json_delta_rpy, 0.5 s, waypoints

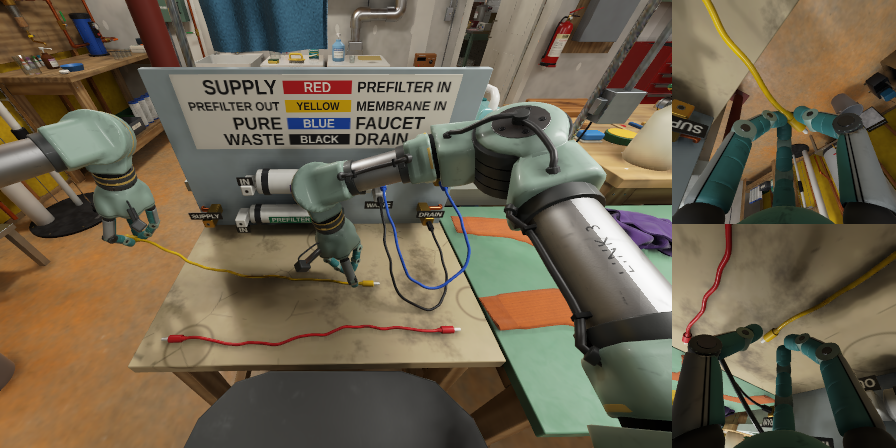R 479 -29 62, 4 -28 -96, 97 23 -3, 19, tips 0 -36 147, 7 4 147, -7 4 147. L 522 440 132, 6 27 -96, -95 30 2, 6, tips 0 21 146, 5 -1 146, -6 -3 148. Base. Head 0 41. Camera 110 2 527, 75 0 -66, 0 -100 0

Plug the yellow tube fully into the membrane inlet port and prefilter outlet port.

{"right": {"position": {"x": -0.1, "y": -0.1, "z": 0.0}, "grip": 0.13, "thumb": {"thumb_x": 0.0, "thumb_y": -0.4, "thumb_z": -0.4}, "index": {"index_x": -0.6, "index_y": -0.1, "index_z": -0.3}, "middle": {"middle_x": 0.3, "middle_y": -0.4, "middle_z": -0.5}}, "left": {"position": {"x": -5.6, "y": 21.0, "z": 18.3}, "rotation": {"roll": 0.2, "pitch": 0.2, "yaw": 0.1}, "grip": 0.09, "thumb": {"thumb_x": 0.0, "thumb_y": -14.6, "thumb_z": -7.0}, "index": {"index_x": -20.4, "index_y": 9.8, "index_z": -14.4}, "middle": {"middle_x": 22.6, "middle_y": 12.0, "middle_z": -16.4}}, "base": {"forward": -0.1, "left": 0.0, "turn_left": 0.0}, "head": {"pan": 0.1, "tilt": 0.0}}
